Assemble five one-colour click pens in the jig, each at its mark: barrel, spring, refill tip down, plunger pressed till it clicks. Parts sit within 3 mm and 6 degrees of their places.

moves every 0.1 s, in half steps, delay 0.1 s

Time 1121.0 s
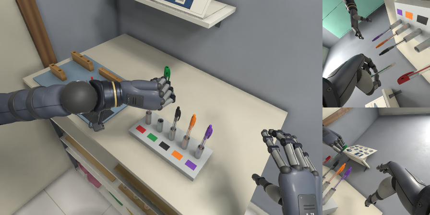C547 R565593303493542590497409542096t515488623i521606624m504606625r487607622l472604602e550566180 L510582350555511583417500555000t517465606i519446608m507455565r490458558l479459553e387594326

L484468513480476501500e532516481
L485486510476470502500
L484490513476470502500
L480490515476470500500
L477494520476470502500
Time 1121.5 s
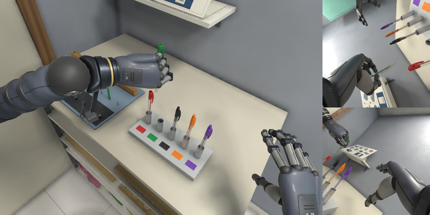C547 R565593303493542590497409542096t515488623i521606624m504606625r487607622l472604602e550566180 L505572353537526589407507537000t517465606i519446608m507455565r490458558l479459553e395596324

L473494522476470502500
L475494522476470502500
L475496520476470502500
L475496522476470502500e537494503
L475496522476470502500e531486520
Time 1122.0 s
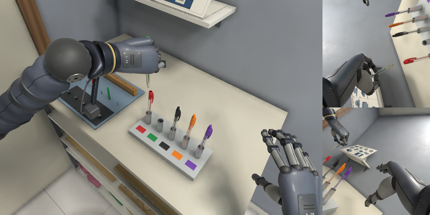C547 R565593303493542590497409542096t515488623i521606624m504606625r487607622l472604602e550566180 L496572359510549587401511505000t517465606i519446608m507455565r490458558l479459553e407598320

L473498524476470502500e527480530
L473500524476470502500e523478531
L473500524476470502500e524482525
L471500524476472500500e520478527
L472502526476472502500e516480528
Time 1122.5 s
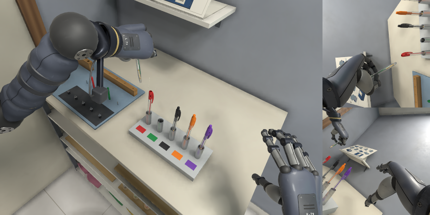C547 R565593303493542590497409542096t515488623i521606624m504606625r487607622l472604602e550566180 L489572365489565575403508479000t517465606i519446608m507455565r490458558l479459553e412594325

L468506529476470502500e519484517
L468508527476470500500e514486514
L468510527481470495500e503492510
L468512527486468490500
L466516527490468485500
